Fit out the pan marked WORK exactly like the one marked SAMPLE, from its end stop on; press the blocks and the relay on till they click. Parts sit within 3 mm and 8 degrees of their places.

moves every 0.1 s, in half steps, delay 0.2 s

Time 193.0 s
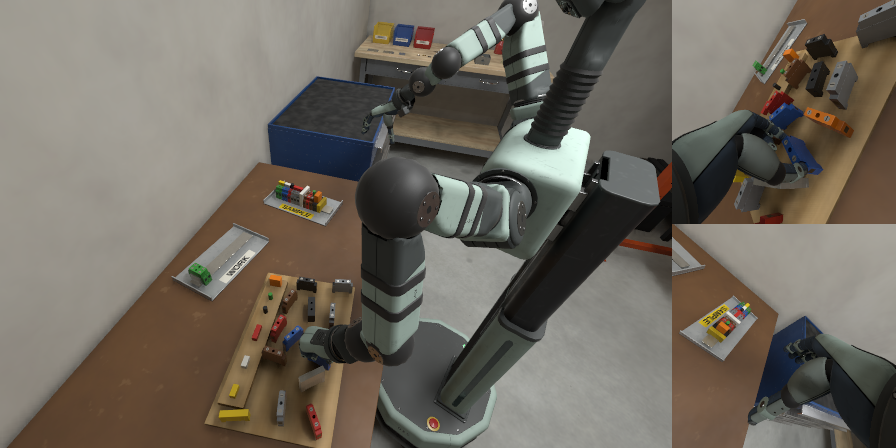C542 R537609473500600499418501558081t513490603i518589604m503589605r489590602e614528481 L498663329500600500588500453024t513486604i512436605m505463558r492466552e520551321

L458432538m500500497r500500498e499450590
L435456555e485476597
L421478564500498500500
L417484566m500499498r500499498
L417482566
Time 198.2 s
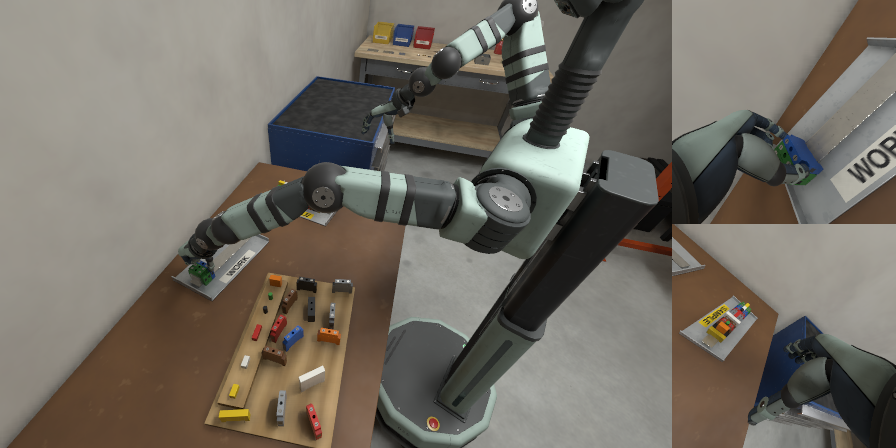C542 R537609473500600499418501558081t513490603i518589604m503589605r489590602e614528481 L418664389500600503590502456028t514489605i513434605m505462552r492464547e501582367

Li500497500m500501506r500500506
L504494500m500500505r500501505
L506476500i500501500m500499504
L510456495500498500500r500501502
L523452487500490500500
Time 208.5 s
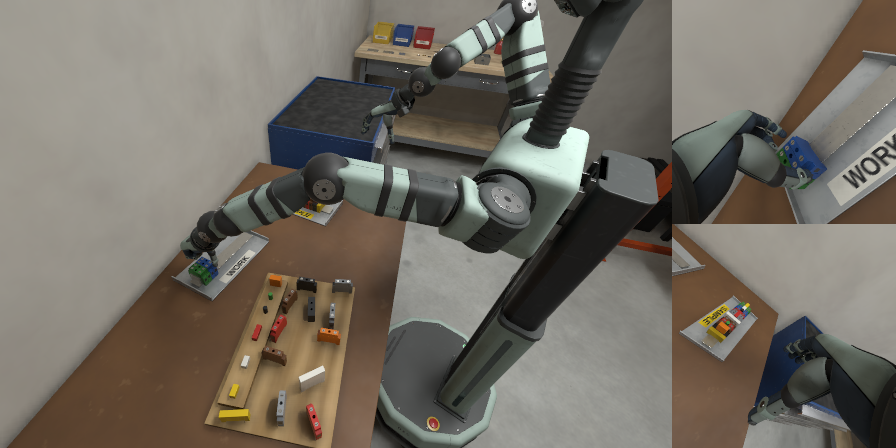C542 R537609473500600499418501558081t513490603i518589604m503589605r489590602e614527481 L420660391501600503590500456037t513495605i513427605m505463562r492466555e502576367

L570486420498518500500
L572492418498518500500
L572492420500518500500
L572494420500518498500
L572496420498518498500e512482461
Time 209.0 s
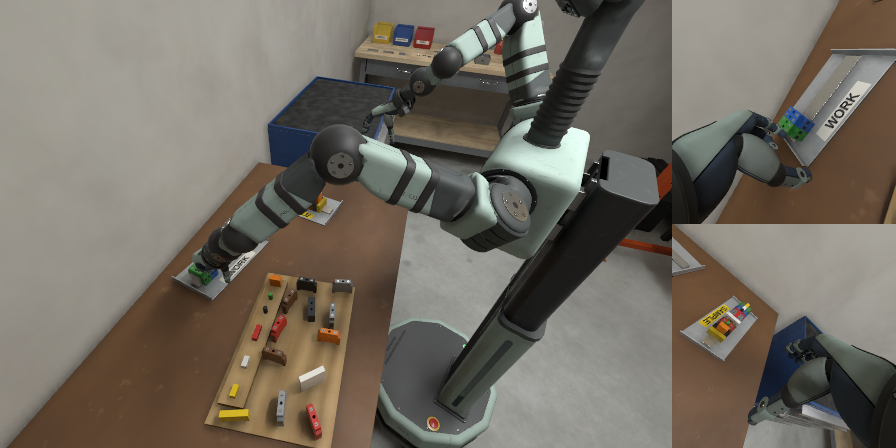C542 R537608473500600499418501558081t513490603i518589604m503589605r489590602e614527481 L436654372501600502583501444036t513494605i512427605m505463562r492466555e506559357

L574496418498518500500e510488461
L574496418500518500500
L572498420500518500500
L572500420500518500500
L572502420500518500500
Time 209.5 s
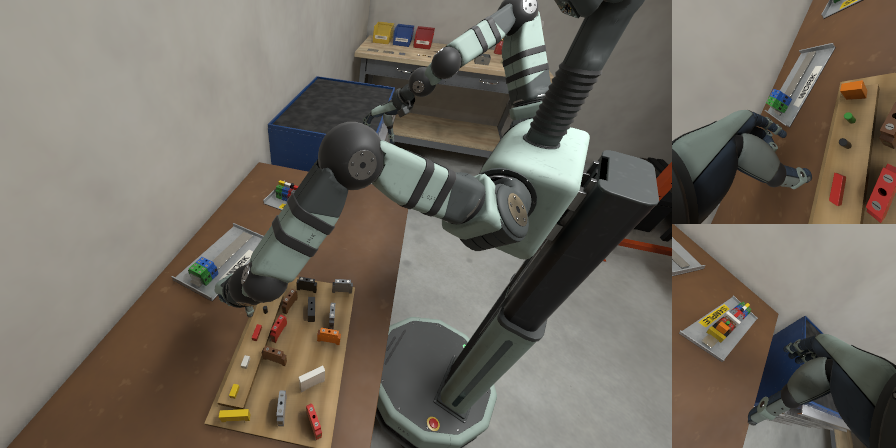C542 R537609473500600499418501558081t513490603i518589604m503589605r489590602e614528481 L454653352500600501573501432036t513494605i512427605m505463562r492466555e509553345

L572504420500516498500
L572504418498518498500
L574504418498518500500
L572506420500518500500
L572506420500518500500e521520439
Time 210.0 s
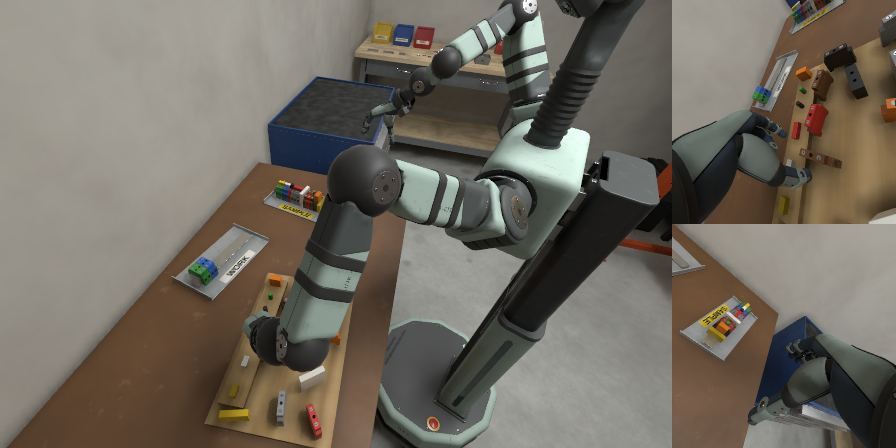C542 R537609473500600499418501558081t513490603i518589604m503589605r489590602e614528481 L472654331501600501561500421036t513494605i512427605m505463562r492466555e513555331

L572506420500518500500e531516434
L568506424500516500500e537514436
L555506441500512500500e529514450
L540504460498510500500
L523500479
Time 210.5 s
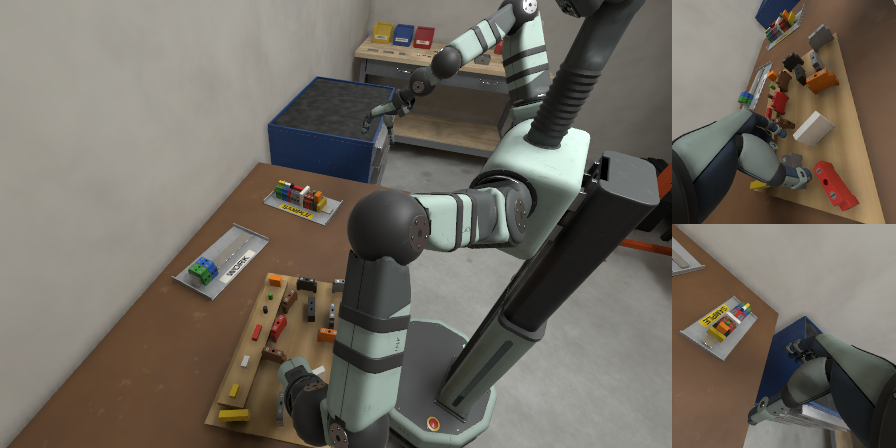C542 R537609473500600499418501558081t513490603i518589604m503589605r489590602e614528481 L493656307500600500546500411036t513494605i512427605m505463562r492466555e520559315

hold
hold
hold
L498514494i500502500
L495528490502498500500
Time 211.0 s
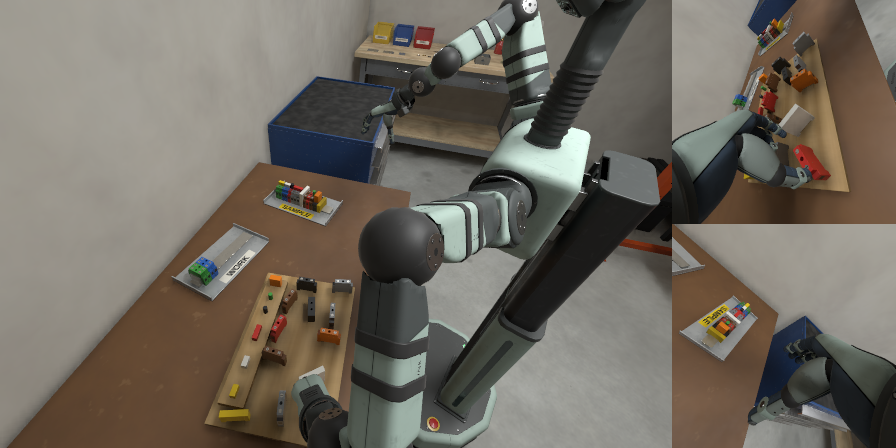C542 R537609473500600499418501558081t513490603i518589604m503589605r489590602e614528481 L498657301500600500542500409036t513494605i512427605m505463562r492466555e522561311

L498532492t500495500i501507500m500500499r500500499
L500528496t500498500i500501500m500501500r500500501
L502516500t500497500i500503500r499500500
L502504502t499500500i500498500m500500501r500500501
hold
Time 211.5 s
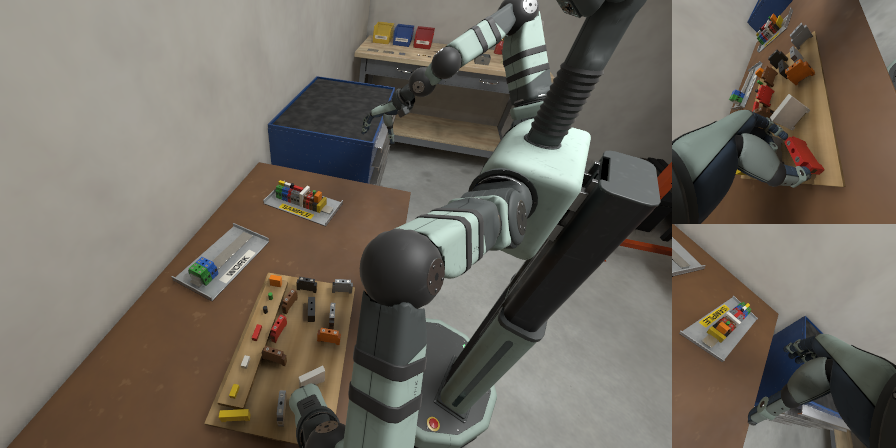C542 R537608473500600499418501558081t513490603i518589604m503589605r489590602e614528481 L497663299500600501543501410031t513491605i513432605m505463562r492466555e522566308

Li500498500
Lt500499500i500502500
Lt500496500i500505500
hold
Lt500495500i500505500
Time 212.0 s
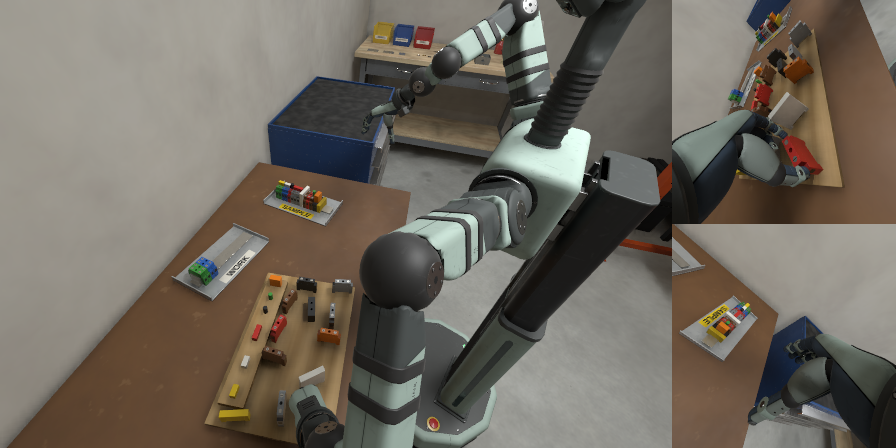C542 R537609473500600499418501558081t513490603i518589604m503589605r489590602e614528481 L497664299500600500543500410031t512491605i513431605m505463563r492466556e522567308

Lt500496500i500505500
Lt500499500i500501500
Lt500494499i500505499m500500499r500500499
Lt501489498i501510498m500500497r500500497
L504494500t501487498i501513498
L504476500m500500497r500500497
L500452502t501487498i502514498m500500497r500500498
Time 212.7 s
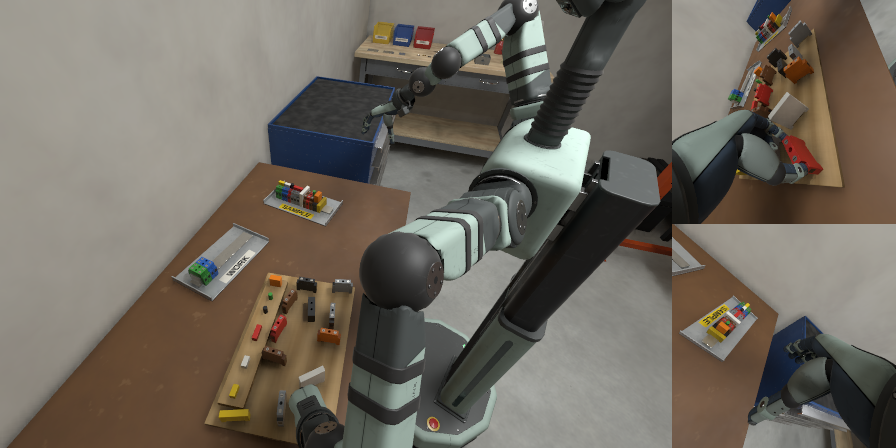C542 R537609473500600499418501558081t513490603i518589604m503589605r489590602e614528481 L497664299500600500543500410024t513486604i513436605m505463561r492466554e522567308

L493428512r500500498
L485416527500498500500m500500497r500500498
L465436552500490500500
L446468575500484500500m500500497r500500498
L436486585500482500500
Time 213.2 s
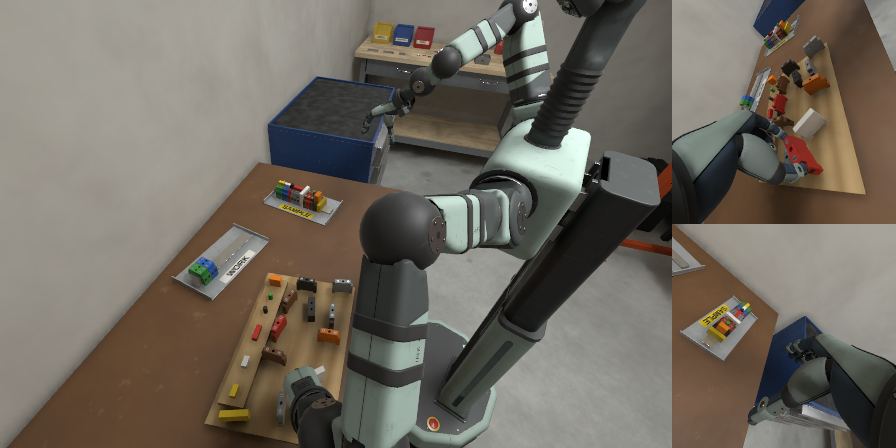C542 R537609473500600499418501558081t513490603i518589604m503589605r489590602e614528481 L494648303500600500544500410024t513486605i514437606m505463557r492466551e522557314

L434490588500482500500
L436490587500482500500m500499498r500499498
L437490589500482502500
L437490589500484502500
L436490587500484500500
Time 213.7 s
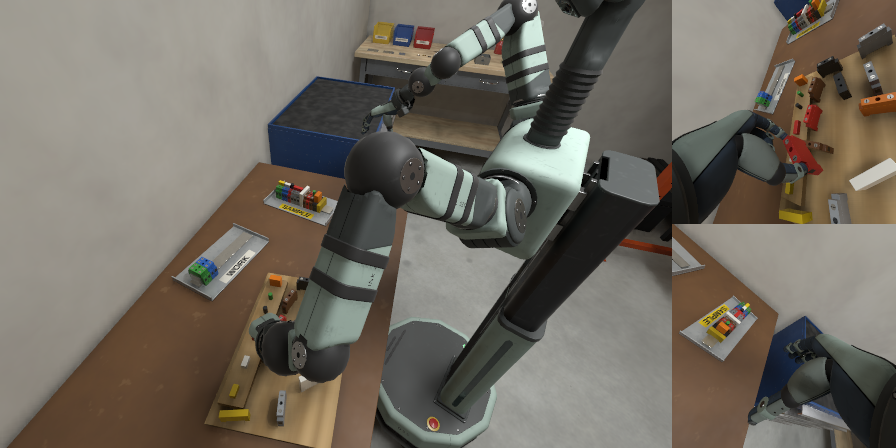C542 R537609473501600499418501558081t513490603i518589604m503589605r489590602e614528481 L476645326501600500558500419024t513486605i514437606m505463553r492466548e518548329

L434492588500482502500i500513497r499499499
L434494588500482502500
L436496587500484502500
L436498587500484502500
L436498587500484502500
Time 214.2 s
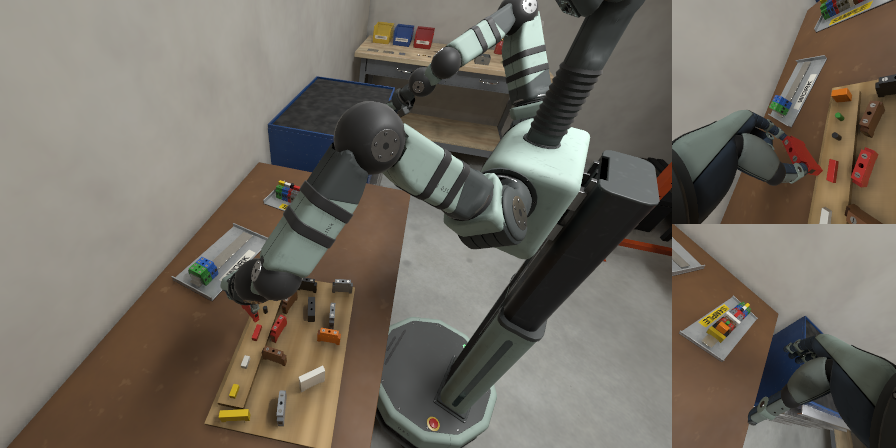C542 R537609473500600499418501558081t513490603i518589604m503589605r489590602e614528481 L458644350501600500571500429024t513486605i512437605m505462553r491464547e514546345

L436498587500482502500
L437500589500482500500
L437502589500484500500
L436502587500484502500
L436504587500482502500
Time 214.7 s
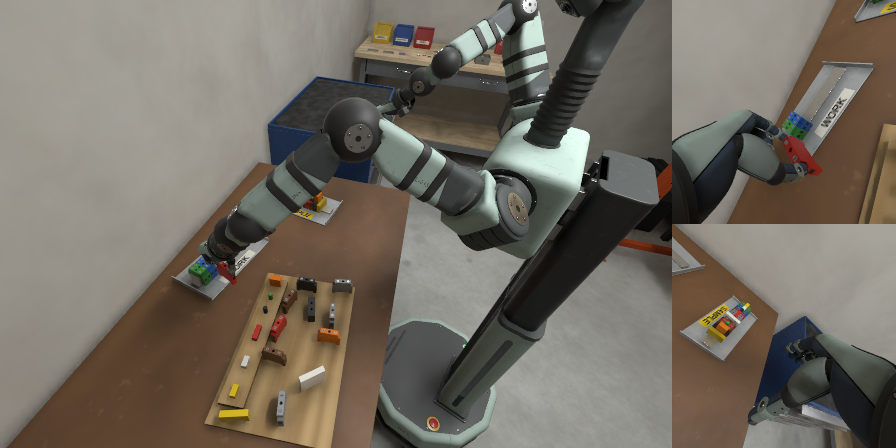C542 R537609473500600499418501558081t513490603i518589604m503589605r489590602e614527481 L440644374501600500581500441024t513486605i512437605m505462553r491464547e510550359

L440508585500482502500
L446518577500482502500
L465540550500488502500
L487560523
L502560502
